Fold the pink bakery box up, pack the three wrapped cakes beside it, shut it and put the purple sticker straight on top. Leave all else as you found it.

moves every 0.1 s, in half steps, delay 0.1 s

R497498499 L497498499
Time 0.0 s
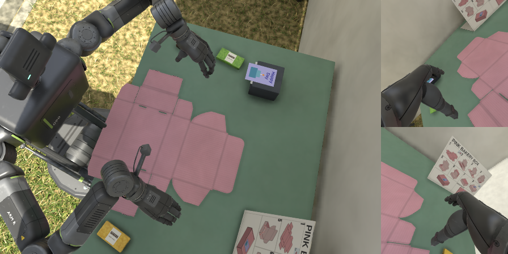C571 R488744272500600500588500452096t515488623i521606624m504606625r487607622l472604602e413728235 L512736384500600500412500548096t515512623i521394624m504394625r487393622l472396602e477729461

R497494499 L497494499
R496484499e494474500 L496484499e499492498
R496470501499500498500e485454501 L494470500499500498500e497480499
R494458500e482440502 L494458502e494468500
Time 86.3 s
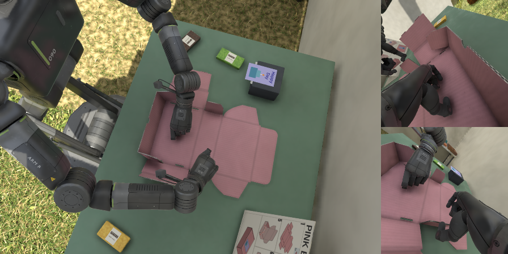C571 R521771307509599514551483585026t518520605i516577608m506544574r490540566l479539560e431719278 L499790347501600499521501598029t514483607i516422607m506456574r490460566l479461560e479727440

R513530549491498507500 Lt501500501
R514536544491496507500t500493502
R514540540t498492502
R516528540t498496500
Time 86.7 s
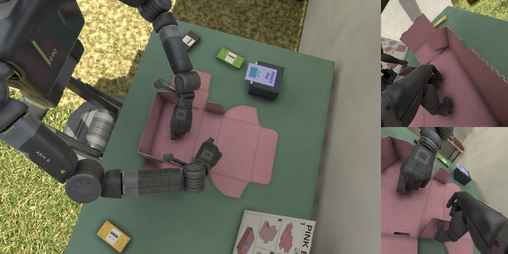C571 R524776317504600507549492587030t519515607i516577608m506544574r490540566l479539560e437719284 L499790347500600499521501598029t514483607i516422607m506456574r490460566l479461560e479727440

R511528535500500500500t498498500
R506530531t498500500 Lt501501501i499499502
R505530523t498501499
R503530518
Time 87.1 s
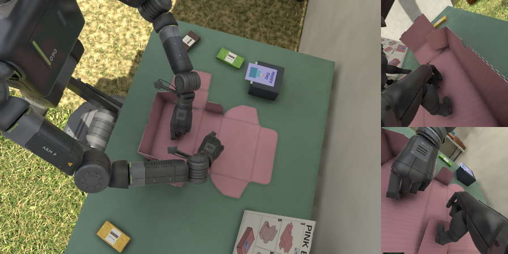C571 R526783324503600508549492587032t516513608i516577608m506544574r490540566l479539560e441720291 L499790347500600499521501598029t514483607i516422607m506456574r490460566l479461560e479727440

R501518510t499501499
R500506502t500501499
Rt500501499 Lt502501501
Rt500501499
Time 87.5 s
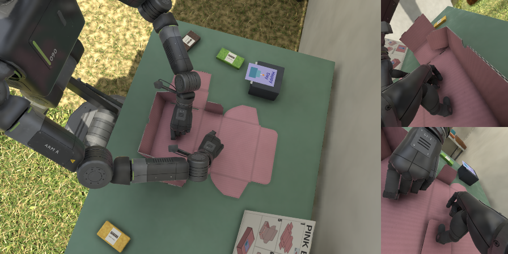C571 R527786326503600507549492587030t516516607i516577608m506544574r490540566l479539560e442721294 L499790347500600499521501598029t514483607i516422608m506456574r490460566l479461560e479727440

R500498498498498500500t500502499i500497500 Li500499502
R503496494488492500500t501505500i501495500
R506494487478486501500t501505500
R508492485474484502500t501504500i501495500
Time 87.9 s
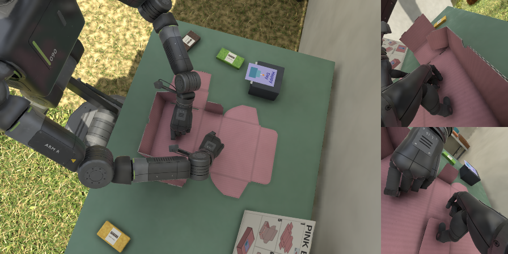C571 R527786325503600502546497589025t516519606i517574608m506544574r490540566l479539560e443720294 L499790347500600499521501598029t514484607i516422608m506456574r490460566l479461560e479727440

R506494483472484502500i500495500
R506494483472484500500t500502500i500495500 Lt501500501i499499501
R503492481474484502500i500495500
R496482472484490500500t500502500i500495500
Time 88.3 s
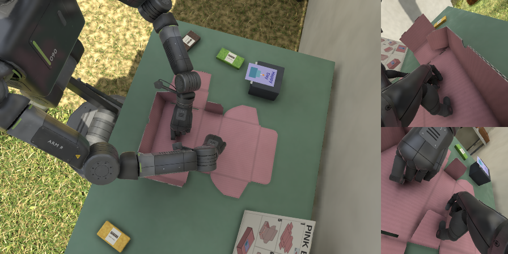C571 R529784320504598482535516592018t517523606i517568608m506544574r490540566l479539560e447716295 L499790347500600499521501598029t514484607i516422608m506456574r490460566l479461560e479727440

R490474459t500498500i501495500
R485474454i501495500
R488480457i501495500
R489486463i500495500
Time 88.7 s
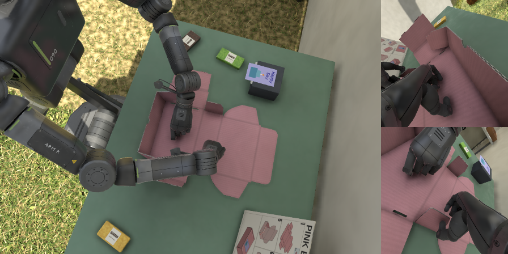C571 R527780312504597477532520592016t516522606i518562608m506544574r490540566l479539560e446714290 L499790347500600499521501598029t514483607i516422607m506456574r490460566l479461560e479727440

R491490467i500495500
R492494473510500499500i500495500
R493494477518500497500i501495500
R494496483516500496500i501495500
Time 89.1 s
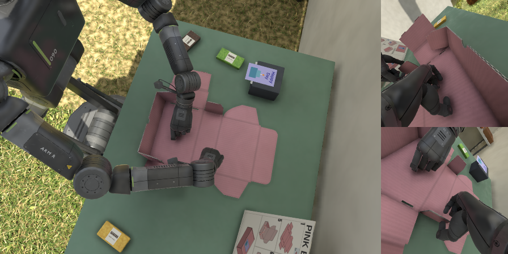C571 R525778305505598482532516593014t516521606i519556608m506544574r490540566l479539560e443713286 L499790347500600499521501598029t514483607i516422607m506456574r490460566l479461560e479727440

R496498488512500496500t500501500i500499499
R497500492508500499500t501506499i501496497m500500498r500500498l500500499
R499498496506500499500t501505500i500498500m499500500r500501500l500499500 Li499500502
Rt501505500m500500501
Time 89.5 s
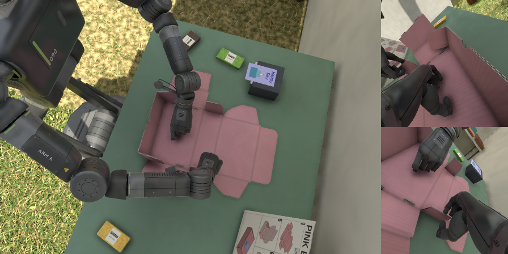C571 R525778303507599490532508594008t517525606i520552606m506544573r490540565l478539559e442714284 L499790347500600499521501598029t514483607i516422607m506456574r490460566l479461560e479727440

Rt500505500m500500501r500500501
R498498500504500499500t500505500
R498498498506500499500t500505500
R497500496t500505500
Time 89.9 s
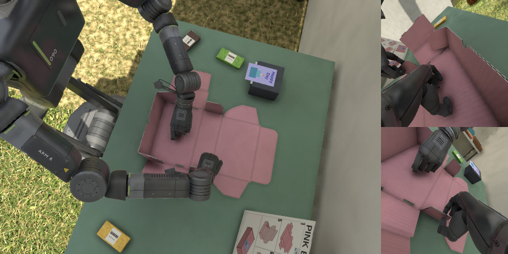C571 R524778303507599492532505594002t518531606i519552608m506543574r490540566l478539560e441714284 L499790346500600499521501598029t514484607i516423608m506456574r490460566l479461560e479727440

R498500498502500498500t500505500 Li499500501
Rt500505500
R500498500t500503498i500497498
Rt501506496i501493496m500500497r500500497l501501498
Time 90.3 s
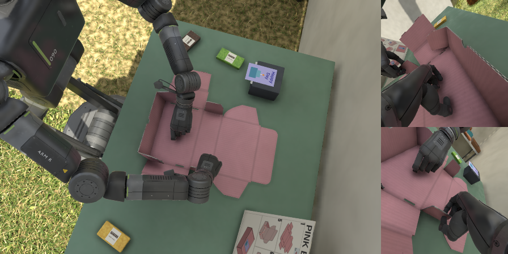C571 R524778303508599493532504595000t517535607i519552608m506544574r490540566l478539560e441715284 L499790346500600499521501598029t514484607i516423608m506456574r490460566l479461560e479727440

R494494503t501510494i502489493
R487486506499500496500t501509495i502491494m500500497r500500497l501501497e481500476
R477482507495500493500t501507496i502493495m500500497r500500497e465506465
R469482508492500489500t501508496m500500497r500500497l500500498e456510460
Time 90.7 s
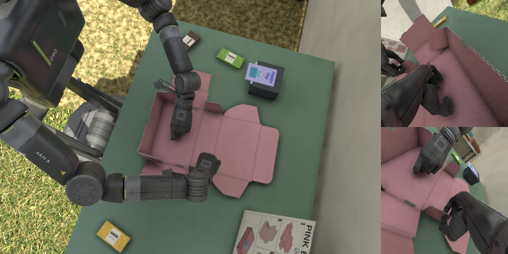C571 R523776304510599493532504595000t518535606i519550608m506544571r490540563l479540557e439715282 L499790346500600499522501598029t514483607i516423608m506456574r490460566l479461560e479727440

R465484511490500489500t501509495i502492494m500500497r500500497l500500498e450512463
R462486514488498490500t501510494i502491494m500500497r500500497l500500498 Lt501501502
R460490518488498490500t501511494m500500497l500501498
R460492518490498487500t501513493i502489493m500500497r500501497l500501498 Lt500502502i499498501
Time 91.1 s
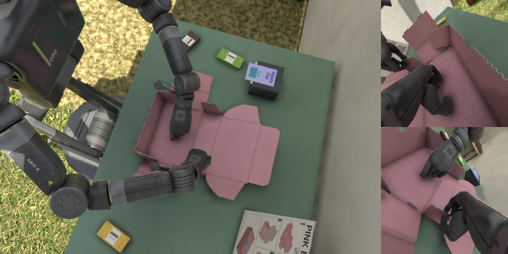C571 R516774305518597485532509594000t518535606i519549607m506544568r491540559l479540554e429717274 L498790346500600499522501598028t516482607i516423607m506456574r490460566l479461560e479727440

R460498518490498489500m500500497l500501498
R460504518489498493500i502489492m500500497l500501498 Lt498503502
R460512518489498495500t503513493r499501499
R460518516491498495500 Lt497504502
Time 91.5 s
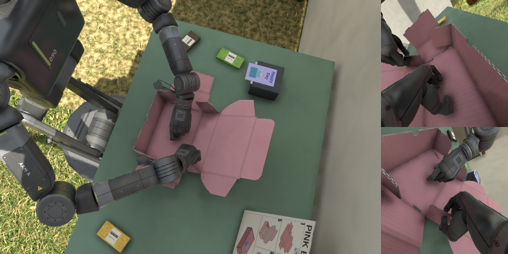C571 R509773308526594478532513594000t516536606i520550608m506544564r491541557l478541552e420718269 L498790346500600499522501598027t516482607i516423607m506456574r490460566l479461560e479727440

R460526516494498497500
R463530513494498499500t502513494m500501499r500501499 Lt496504502
R469532508 Lt496505502
R477530505
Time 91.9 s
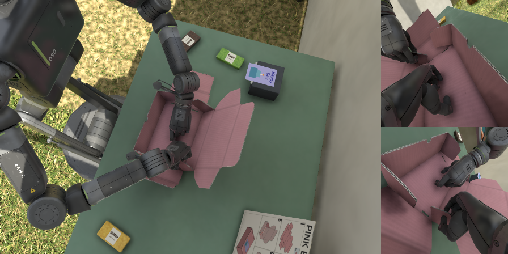C571 R502775311530592474532516593000t518535607i520550608m506545563r490542556l478542551e414720267 L498790346500600499521500598027t516482607i516423607m506456574r490460566l479461560e479727440

R486526502 Li499498501
R494522501 Lt498505501
Lt498506501
hold
